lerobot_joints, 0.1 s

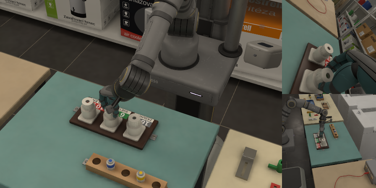R joints -15 27 -13 95 -27 79 128, 454 -66 920, 0 0 -100, -43 -90 0, 26, tips 10 19 104, 17 58 106, 3 57 105. Torso joints 499. Base. Camera 1153 365 1775, -65 -31 -69, -43 90 0
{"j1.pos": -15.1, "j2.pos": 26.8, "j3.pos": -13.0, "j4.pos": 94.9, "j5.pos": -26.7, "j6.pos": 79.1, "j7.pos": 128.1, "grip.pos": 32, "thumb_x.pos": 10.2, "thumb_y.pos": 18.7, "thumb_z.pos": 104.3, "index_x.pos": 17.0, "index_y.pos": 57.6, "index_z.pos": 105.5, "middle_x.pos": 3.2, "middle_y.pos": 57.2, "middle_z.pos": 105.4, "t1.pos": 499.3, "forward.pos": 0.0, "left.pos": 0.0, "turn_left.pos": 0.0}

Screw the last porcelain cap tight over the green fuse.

{"j1.pos": -12.4, "j2.pos": 35.4, "j3.pos": -15.6, "j4.pos": 82.1, "j5.pos": -14.4, "j6.pos": 92.4, "j7.pos": 142.1, "grip.pos": 14, "thumb_x.pos": 16.6, "thumb_y.pos": 40.5, "thumb_z.pos": 98.5, "index_x.pos": 16.5, "index_y.pos": 40.4, "index_z.pos": 99.9, "middle_x.pos": 3.6, "middle_y.pos": 49.6, "middle_z.pos": 102.8, "t1.pos": 499.4, "forward.pos": 0.2, "left.pos": 0.0, "turn_left.pos": 0.0}
